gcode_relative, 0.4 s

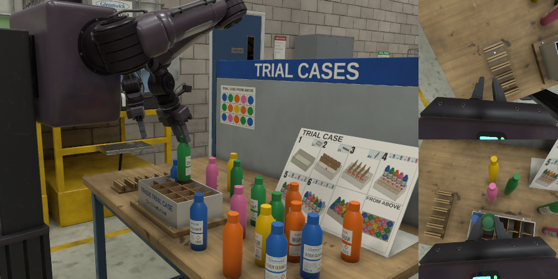R 431 23 1056, 45 5 -89, 12 -99 0, 25. L 488 357 1017, 17 -12 -98, -57 -82 0, 18. Base. Camera -332 -934 1290, 66 72 -19, 74 -68 1

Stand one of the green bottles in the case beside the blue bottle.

T1 G91 G1 X0.1 Y-0.5 Z-15.2 A0.0 B0.0 C0.0 S20.3
